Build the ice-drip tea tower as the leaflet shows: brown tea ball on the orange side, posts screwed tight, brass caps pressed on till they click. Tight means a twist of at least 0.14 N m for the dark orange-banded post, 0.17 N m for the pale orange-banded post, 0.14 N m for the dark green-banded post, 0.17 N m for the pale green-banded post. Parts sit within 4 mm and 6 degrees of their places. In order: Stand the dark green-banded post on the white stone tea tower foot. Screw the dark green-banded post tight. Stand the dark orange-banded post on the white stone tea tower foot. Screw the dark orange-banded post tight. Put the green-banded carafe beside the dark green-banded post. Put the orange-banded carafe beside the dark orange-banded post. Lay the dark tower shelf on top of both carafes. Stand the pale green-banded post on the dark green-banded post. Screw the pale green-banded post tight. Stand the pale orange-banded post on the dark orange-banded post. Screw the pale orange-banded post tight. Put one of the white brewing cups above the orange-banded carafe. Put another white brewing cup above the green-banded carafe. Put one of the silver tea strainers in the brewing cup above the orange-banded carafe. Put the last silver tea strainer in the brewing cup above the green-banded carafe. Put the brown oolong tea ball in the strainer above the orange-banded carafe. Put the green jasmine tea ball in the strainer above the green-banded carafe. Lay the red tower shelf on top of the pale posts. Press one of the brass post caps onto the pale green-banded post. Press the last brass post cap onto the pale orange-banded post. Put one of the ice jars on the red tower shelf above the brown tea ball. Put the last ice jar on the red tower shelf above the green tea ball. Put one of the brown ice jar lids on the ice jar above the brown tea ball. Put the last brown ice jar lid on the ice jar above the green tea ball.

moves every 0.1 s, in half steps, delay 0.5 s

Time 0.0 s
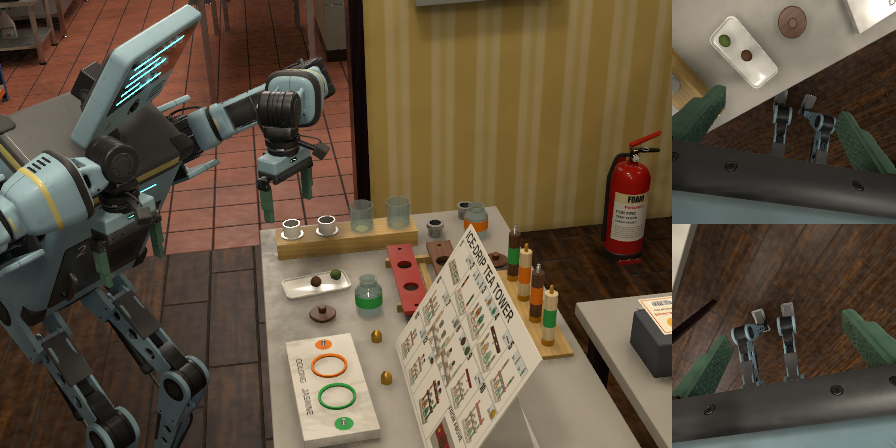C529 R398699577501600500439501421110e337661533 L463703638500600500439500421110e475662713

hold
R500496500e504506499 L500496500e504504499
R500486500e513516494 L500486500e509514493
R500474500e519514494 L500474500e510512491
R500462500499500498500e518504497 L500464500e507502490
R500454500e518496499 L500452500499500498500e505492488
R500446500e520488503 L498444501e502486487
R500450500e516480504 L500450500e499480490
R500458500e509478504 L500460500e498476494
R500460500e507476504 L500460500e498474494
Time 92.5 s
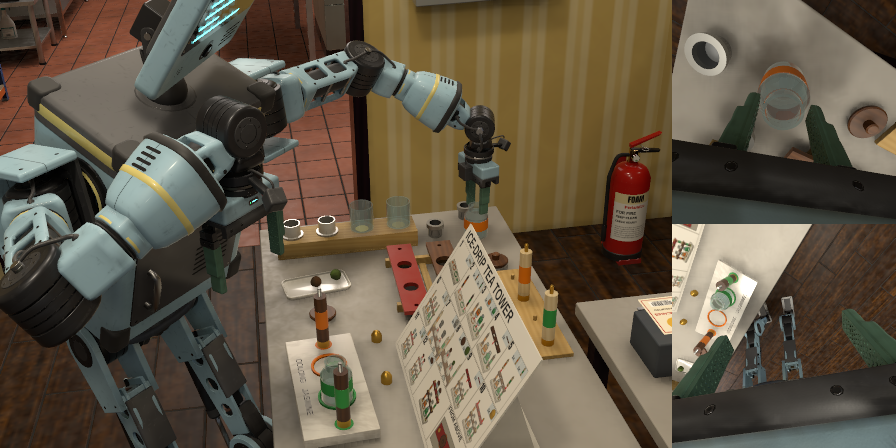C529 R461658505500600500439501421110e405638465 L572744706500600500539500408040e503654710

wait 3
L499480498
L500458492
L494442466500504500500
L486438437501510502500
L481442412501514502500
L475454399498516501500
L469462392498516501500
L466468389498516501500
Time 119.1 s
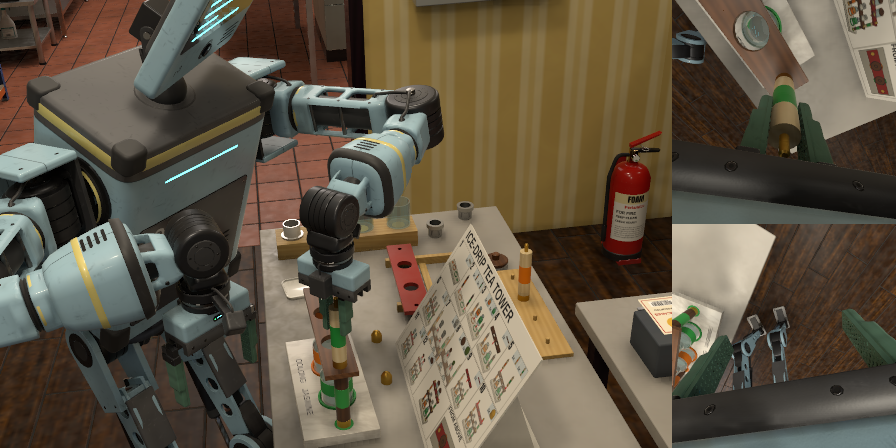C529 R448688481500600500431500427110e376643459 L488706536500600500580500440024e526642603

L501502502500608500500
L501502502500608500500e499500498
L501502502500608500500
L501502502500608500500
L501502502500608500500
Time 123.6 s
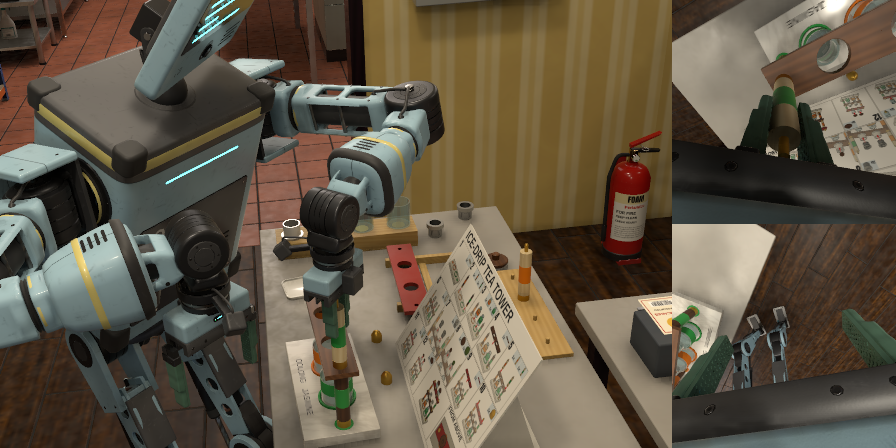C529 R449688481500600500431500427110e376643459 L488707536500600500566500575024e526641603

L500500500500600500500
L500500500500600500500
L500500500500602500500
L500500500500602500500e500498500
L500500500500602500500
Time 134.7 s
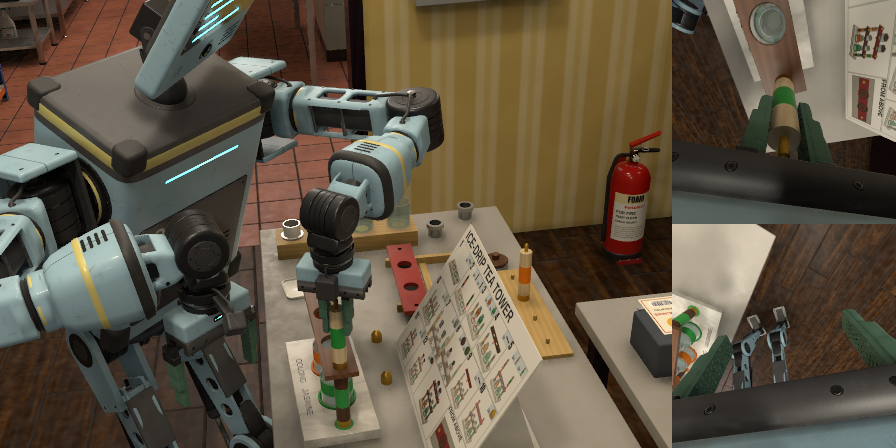C529 R449688481500600500431500427110e376643459 L488707536500600500591500459024e527643603

L499500502501600502500e500498500
R500500500 L499500502501600502500
L499502502500602500500
L499502502500602500500
L499502502502602501500
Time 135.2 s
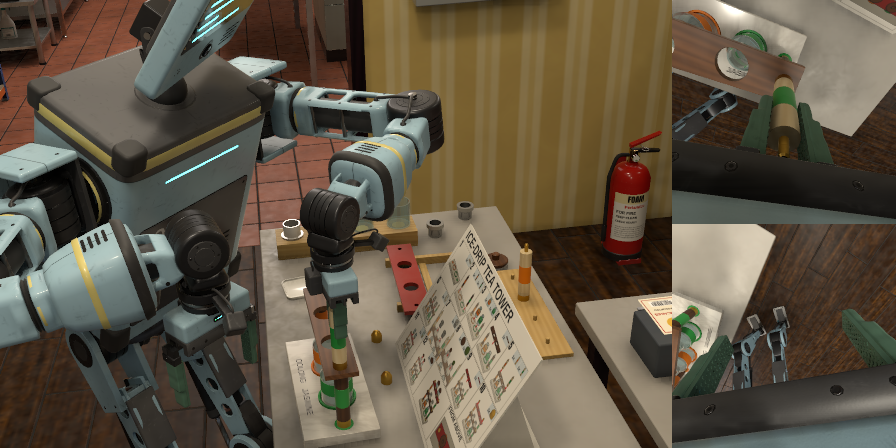C529 R449688481500600500431500427110e376643459 L488707536500600500518500402024e527645603

L499502502502600499500
L499502502500602500500
L501502502500594500500
L501502502500558500500
hold
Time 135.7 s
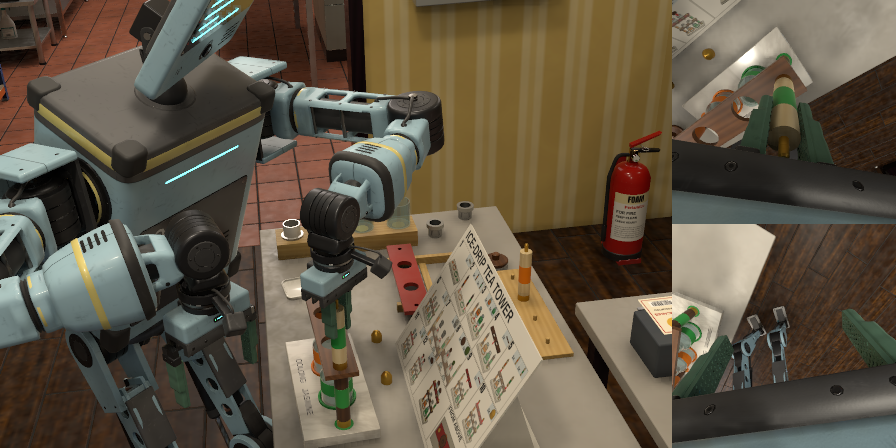C529 R449688481500600500431500427110e376643459 L488707536500600500423500436024e527645603

hold
L501502502502500499500
hold
hold
L501502504500494500510
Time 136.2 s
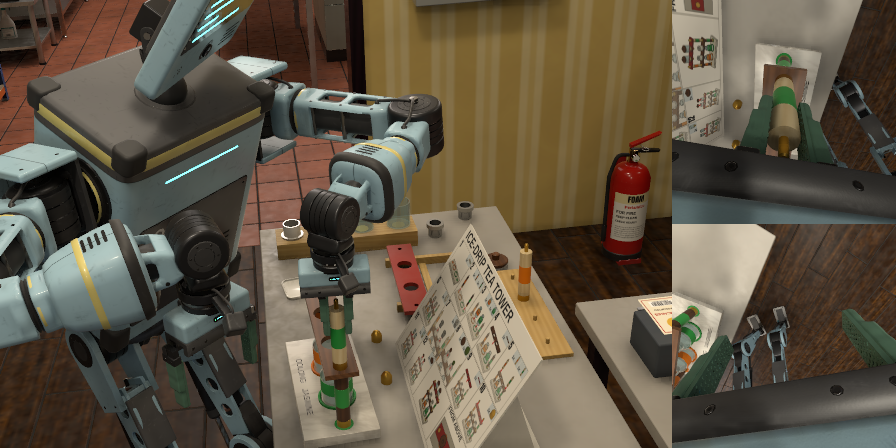C529 R449688481500600500431500427110e376643459 L488707536500600500400500496024e527646604

L501502504500484500508e500492500
L500500500502450499500
L499498498502416499500
L500498500500402500500
L500500500500400500500
L500500500500400500500
L500500500500398500500e500492500
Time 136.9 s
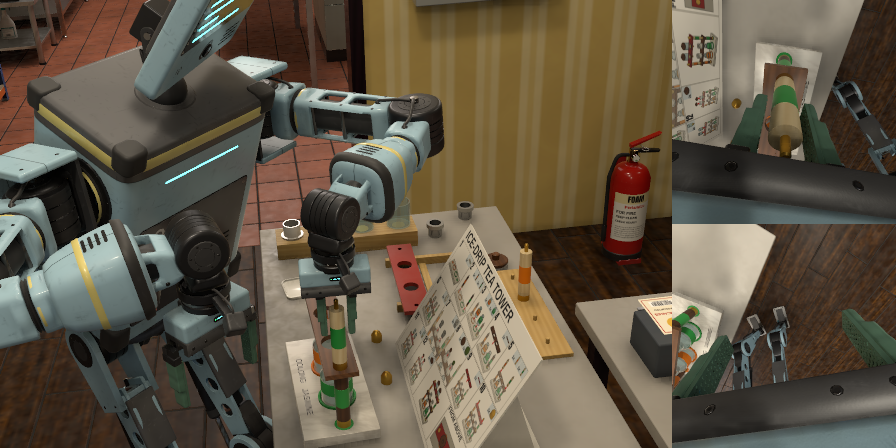C529 R449688481500600500431500427110e376643459 L488707537500600500401500486032e527645603

L500500500500398500500
L500500500500400500500
L500500500500400500500
L500500500500398500500
L500500500500398500500
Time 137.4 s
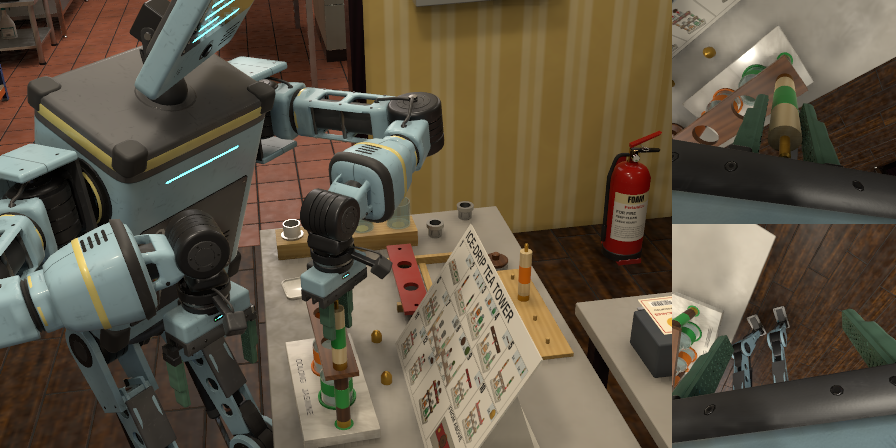C529 R449688481500600500431500427110e376643459 L488707536500600500453500412032e527645603

L500500500499400498500e498490501
L500500500499398498500
L500500500500398500500
L500502500500400500500
L500500500500398500500e499490498
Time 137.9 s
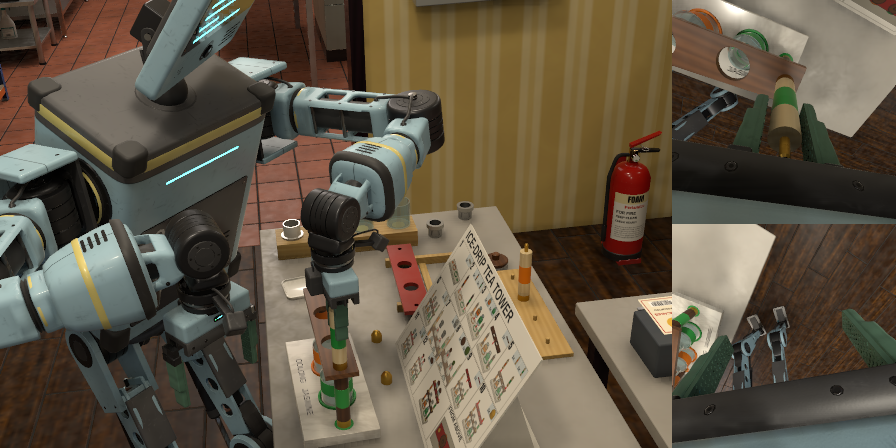C529 R449688481500600500431500427110e376643459 L488707536500600500546500411032e527645603

L500500500500398500500
L500498500500398500500
L500498500500400500500
L500500500500398500500
L500500500500398500500
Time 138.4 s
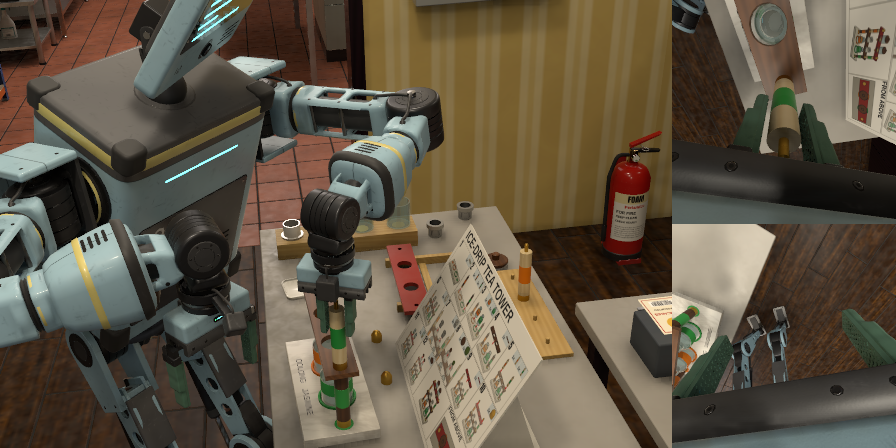C529 R449688481500600500431500427110e376643459 L488707536500600500599500488032e526642603

L500500500500406500484e498490499
L500500500502448499500
L500500500502496499500
L501500502500544500500
L501500502500582500500
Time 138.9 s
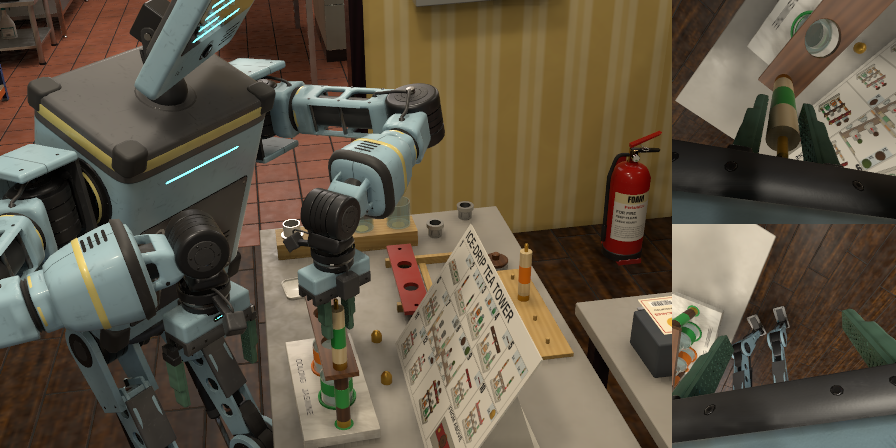C529 R449688481500600500431500427110e376643459 L488707536500600500566500575032e527642603

L500500500500598500500
L500500500500600500500
L500500500500600500500
L500500500500600500500
L500500500500598500500e501500502
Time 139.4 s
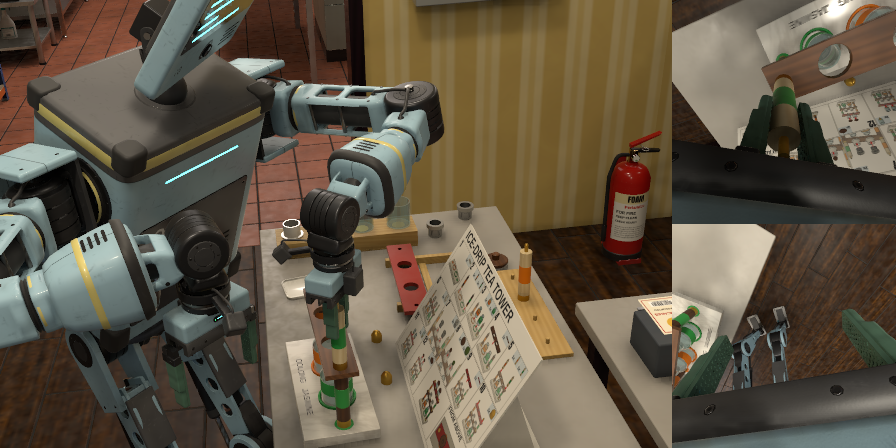C529 R449688481500600500431500427110e376643459 L488707536500600500558500581024e526641603

L500500500500598500500
L500500500500600500500
L500500500500600500500
L500500500501598502500
L500500500501600502500
